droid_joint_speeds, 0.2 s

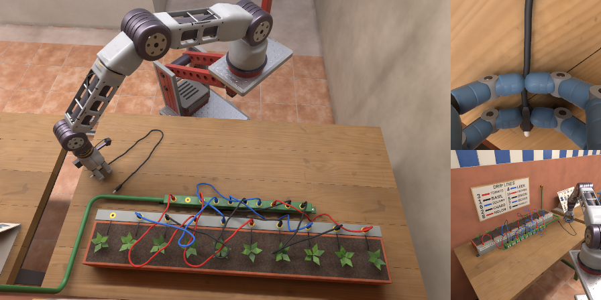R joints 97 66 62 0 51 -98, 172 -722 -3, 0 -2 -100, 100 2 0, 0, tips 18 -8 130, 18 7 130, -18 11 128, -18 -11 128. Torso joints 450. Base. Camera 810 -716 939, -33 36 -87, 72 69 1

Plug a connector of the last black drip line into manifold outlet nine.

[0.00, -0.05, 0.03, 0.00, 0.02, 0.00, 1.00, 0.000, 0.000, 0.000, 0.000, 0.002, 0.008, 0.000, 0.006, 0.010, 0.000, -0.007, 0.009, 0.000, 0.000, 0.000, 0.00]
